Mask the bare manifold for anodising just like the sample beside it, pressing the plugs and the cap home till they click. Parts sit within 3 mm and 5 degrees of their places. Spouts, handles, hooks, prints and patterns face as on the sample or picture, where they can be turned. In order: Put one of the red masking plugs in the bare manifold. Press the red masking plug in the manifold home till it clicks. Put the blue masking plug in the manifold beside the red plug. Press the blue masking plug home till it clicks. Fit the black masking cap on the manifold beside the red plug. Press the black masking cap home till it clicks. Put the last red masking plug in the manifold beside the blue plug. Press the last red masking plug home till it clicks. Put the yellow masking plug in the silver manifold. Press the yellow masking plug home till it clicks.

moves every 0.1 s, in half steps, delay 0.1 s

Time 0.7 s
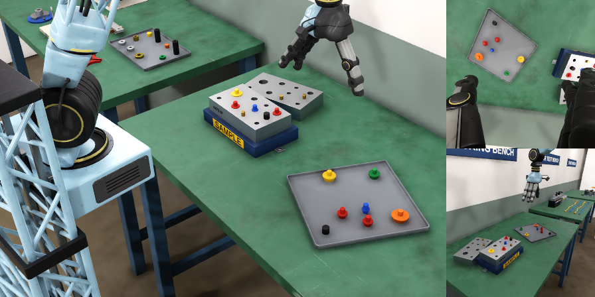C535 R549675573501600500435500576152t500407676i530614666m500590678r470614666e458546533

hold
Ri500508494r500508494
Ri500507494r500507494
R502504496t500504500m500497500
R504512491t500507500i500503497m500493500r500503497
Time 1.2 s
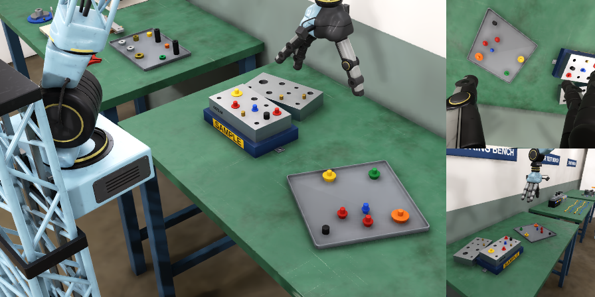C535 R549675573501600500435500576152t500407676i530623659m500590678r470623659e458546533

R509522484t500510500m500490500
R513530479t500511500m500489500
R515536476502500501500t500510499m500489499
R514540473t500508499m500489499
R514540471t500507499m500490499
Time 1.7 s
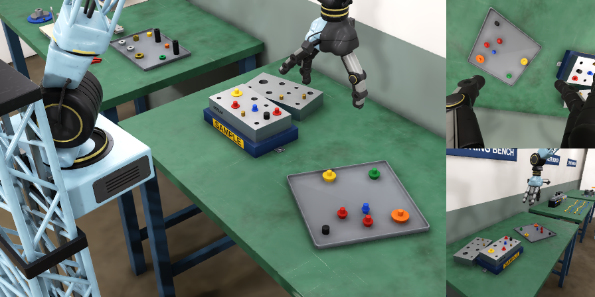C535 R552681569500600501435500576133t500420676i530624657m500576679r470624657e462548532

R514540471502500501500t500506500m500490500
R514542473t500507500m500489500
R516542472t500507500m500488500
R514542471t500508500m500488500
R514540471502500501500t500509500m500488500
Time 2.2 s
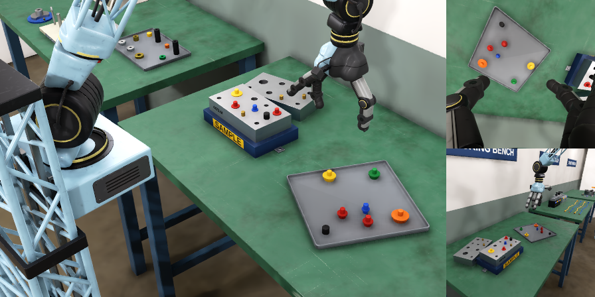C535 R556694560499600502435498576104t500431676i530625657m500558678r470625657e470552529

R514542471t500509500m500488500
R516542472t500509500m500488500
R514542473t500509500m500488500
R515540474500500500500t500509500m500488500
R515542474502500501500t500510500m500489500
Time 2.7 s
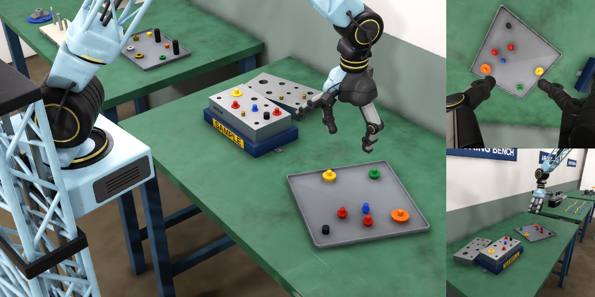C535 R560705553499600503434497575076t500442676i530625657m500541678r470625657e479557526

R516542472t500509500m500495500
R514542471t500510500m500496500
R514540473500500500500t500511500
R514542473502500501500t500512500
R514542473t500512500
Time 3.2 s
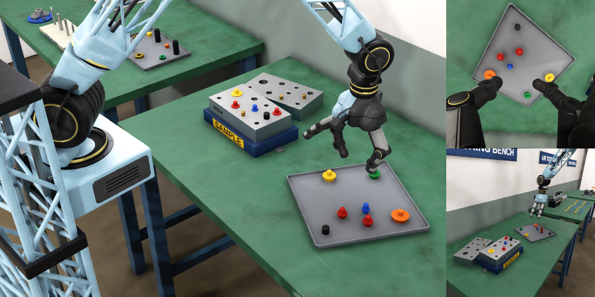C535 R564716546498600503434496575056t500454676i530625657m500533678r470625657e487564522

R514542473t500505499i500498502m500490498r500498502
R513542475500500500500t500501500i500501500m500500501r500501500
R515544474t500502500m500501501
R514544473502500501500t500503500m500505501
R513542475
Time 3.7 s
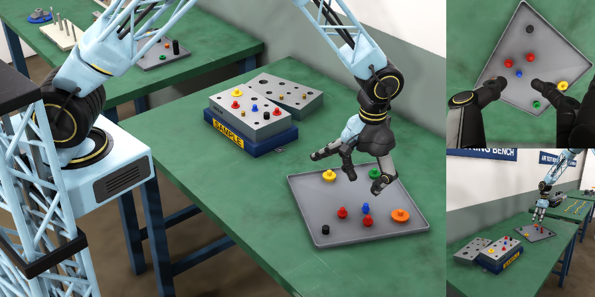C535 R568729538497600504434495575044t500463676i530625657m500531678r470625657e495572518

R511540479
R510536482500500500500
R508530486
R505522489
R502516494502500501500
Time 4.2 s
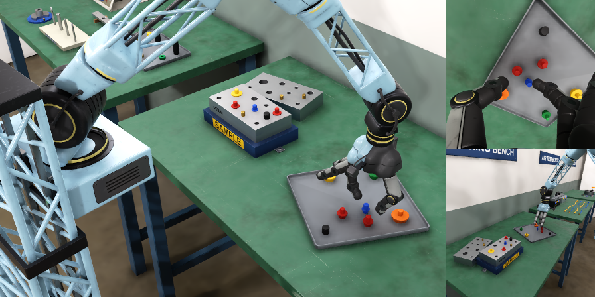C535 R571739533496600505434494575044t500465676i530624658m500532678r470624658e502579514

R501508498
R500504500
hold
hold
hold
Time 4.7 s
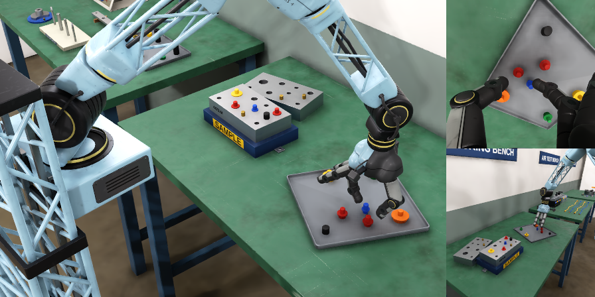C535 R571740533496600506434493575044t500465676i530624658m500532678r470624658e503581512

R499510497498500499500t500504500m500496500
R499520497t500505500m500495500
R498526499t500505500m500495500
R499526497t500505500m500495500
R498524499t500505500m500495500
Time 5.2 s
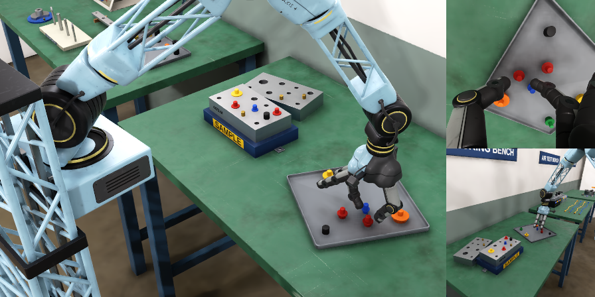C535 R571745532496600505434493575035t500470676i530624658m500528678r470624658e505583513

R500522500t500505500m500495500
R500514500t500505500m500495500
R500508500t500505500m500495500
Rt500505500m500495500
Rt500505500m500495500
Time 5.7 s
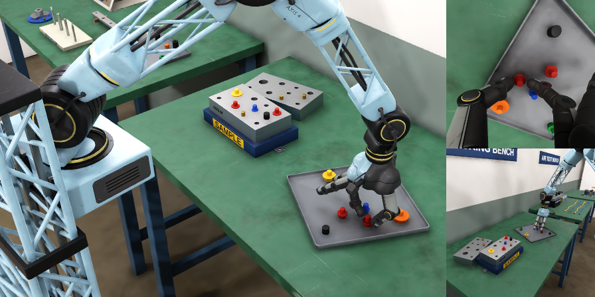C535 R571749532496600505434493575021t500476676i530624658m500521678r470624658e507586513

Rt500505500m500495500
Rt500505500m500495500
Rt500505500m500495500
Rt500505500m500498500
Rt500501500
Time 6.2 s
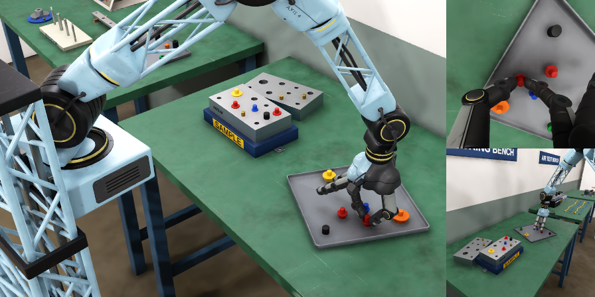C535 R571749532496600505434494575010t500482676i530624658m500516679r470624658e507586513

Rt500503498i500499500m500493497r500499500
R500498500t500506497i500496503m500488495r500496503
R499484502t500508496i500492507m500485493r500492507
R499466508i500492506m500486495r500492506
R497448523t500508497i500494505m500487495r500494505
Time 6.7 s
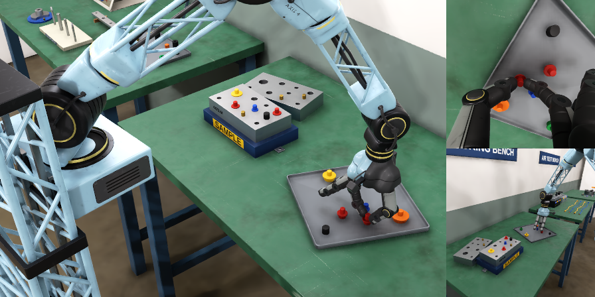C535 R571747533496600505434494575008t500483676i530616665m500514678r470616665e507585513

R494438539i500495504r500495504
R493436562t500507498i500493504m500490496r500493504
R489440582t500504499i500496503m500494498r500496503
R488450595t500503499i500500499m500495498r500500499
R488458599i500507495r500507495
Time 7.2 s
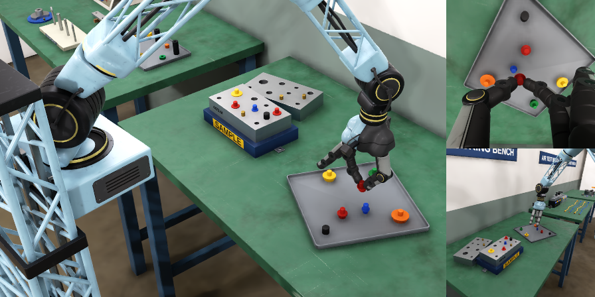C535 R569731548497600505434494575008t500483676i530605672m500514678r470605672e499575520

R487466601
R489470604i500507495r500507495e487488562
R486476605
R488480606
R489484604
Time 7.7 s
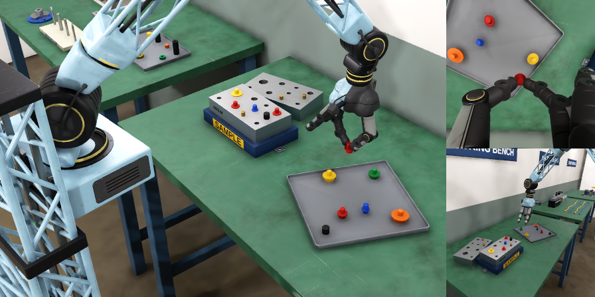C535 R565722576496600505435494575008t500483676i530608670m500514678r470608670e495571536

R486488605
R485490607
R487492607
R488496606
R486500605
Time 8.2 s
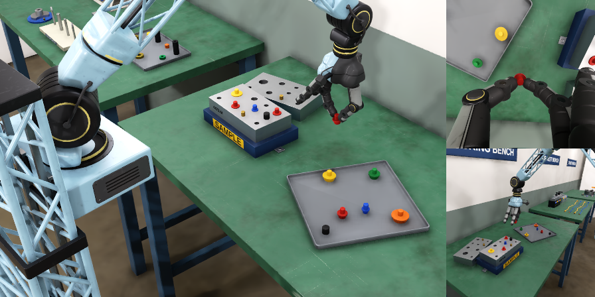C535 R562719605496600505435493575008t500483676i530608670m500514678r470608670e494573551

R487500607
R487502607
R488506606
R488508606
R486512605r500505496
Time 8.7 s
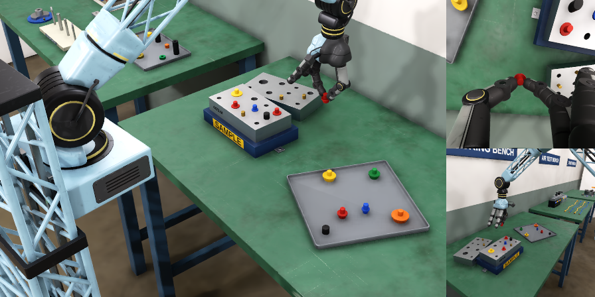C535 R559720634496600505435493575008t500483676i530608670m500514678r470608670e495579567

R487514607
R488520606t500504498
R487526603
R488532595r500505496
R489536587m500494498
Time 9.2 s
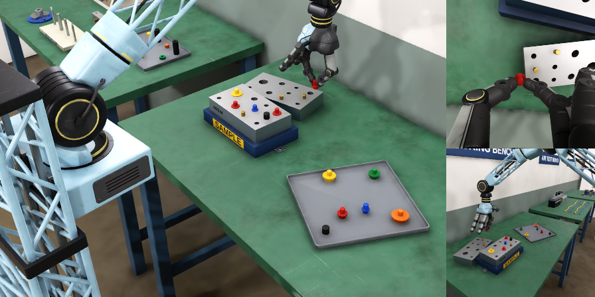C535 R555726663496600505434493575008t500483675i530609670m500514678r470608670e495591584

R493542569t500505498i500503498m500492497r500504498
R493542547t500506498i500501499m500491497r500503498
R497534523t500507498m500490496r500501499
R498524510t500506498i500499500m500491497r500498501
R501512503t500503499i500502498m500495498
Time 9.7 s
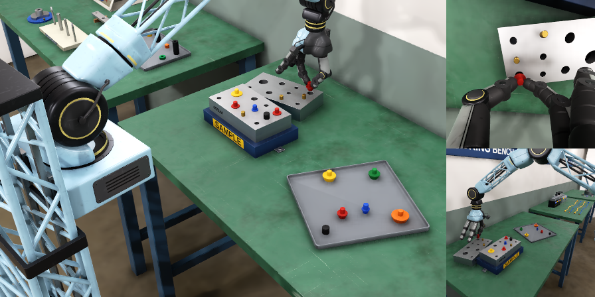C535 R553735676496600505434493575007t500483675i530607671m500514678r470610669e496603596

R500506500i500506496r500498501
Ri500509494
hold
R502498501499500502500
R506500502491500511500
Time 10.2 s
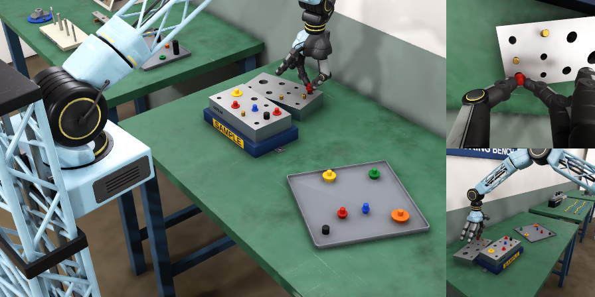C535 R553737677496600506434493575008t500483675i530608670m500514678r470607671e497605596

R511502505485500520500i500505497
R508506506489500515500t500504499m500494498
R502506501495500507500t500505498i500503498m500493497r500498501
R499504497t500504499i500499501m500494498r500497501
R499508497i500498501m500495498r500498501
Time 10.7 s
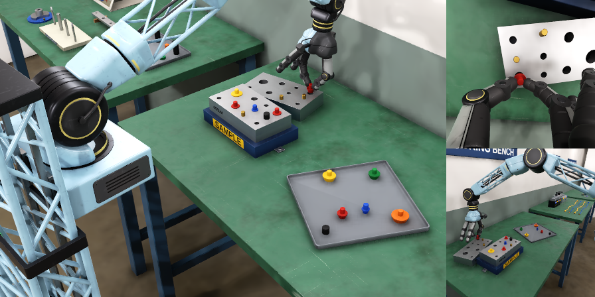C535 R555738678486599498435492576008t500483676i530613667m500514678r470606671e500615600

R500510500i500499500r500499500
R500508500i500501499
R500506500i500498501
R500506500i500496502r500501499
hold
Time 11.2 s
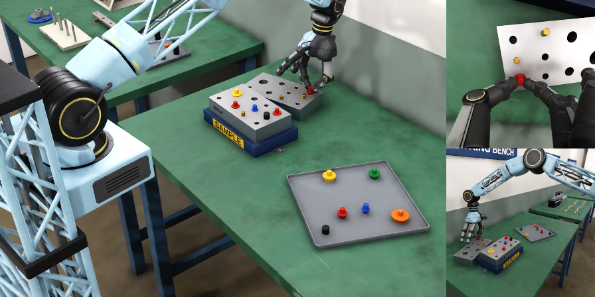C535 R554740677486599498435492576008t500483676i530611668m500514678r470604672e500616600

Ri500496502
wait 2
R501500498t500502499m500497499
R501500498502500501500t500500499i500501500m500499500
Rt500499500m500501500
Rt500499500
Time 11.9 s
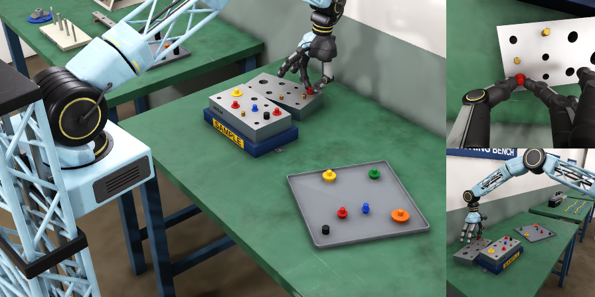C535 R554740677486599498435492576009t500483676i530606671m500514678r470604671e500616600

Rt500499500m500501500
Rt500498500m500501500
Rt500494500i500501499m500505500r500501499
R500498500t500492500i500509494m500509500r500510494
R497490503500500496500t500489500i500513491m500511500r500512492
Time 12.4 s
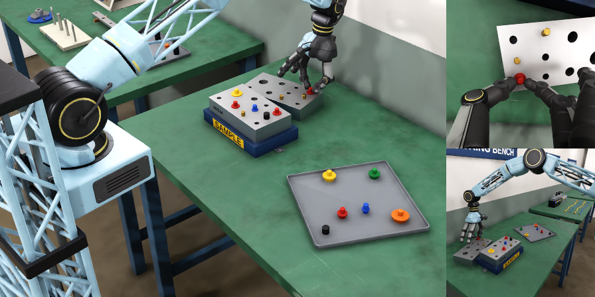C535 R554740677485599499435492576012t500481676i530607670m500516678r470604671e500616600

R491482505499500491500i500514490m500509500r500512492
R481476514501500487500i500510492r500510492
R474476521502500486500r500508494
R472484525503500484500i500503497
R474494521502500486500i500502498r500504497
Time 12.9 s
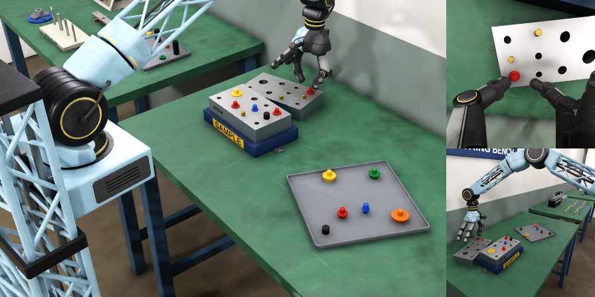C535 R551736680494600499435496576035t500470676i530623659m500528678r470620660e495608601

R484508513501500492500r500502498
R497516503i500504497
R503524499r500501499
R501526498i500502498
R498532499
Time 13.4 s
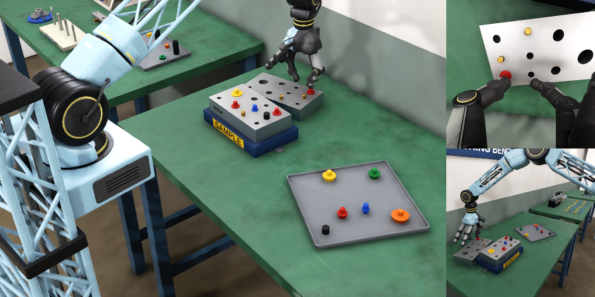C535 R548737683501600500435500576035t500470675i530624658m500528678r470624657e491605604

R497538501t500498502
hold
Rt500496503
R497534501t500496504
Rt500495504
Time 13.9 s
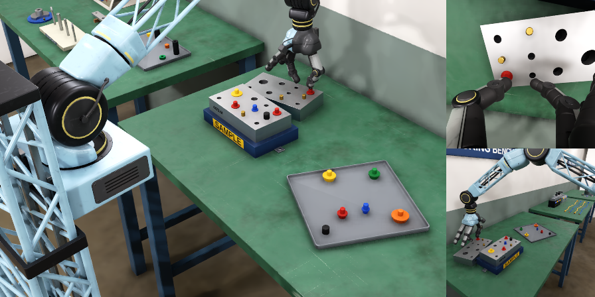C535 R548738683503600499435503576033t500472674i530625657m500528678r470625657e490606606

R498530499
R502506486503500503500t500494504
R506480466502500501500t500493504
R511468437
R515464419t500499500
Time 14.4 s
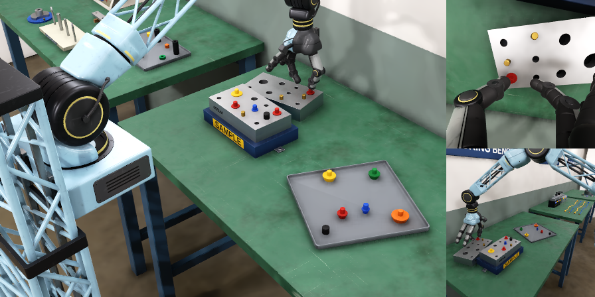C535 R549735678504600498435504576038t500467678i530625657m500528678r470625657e489603604

R515476409t500502498
R517484403501500503500t500503498
R517484399501500503500
R518486397501500503500e509458439
R518488397501500503500e508462440
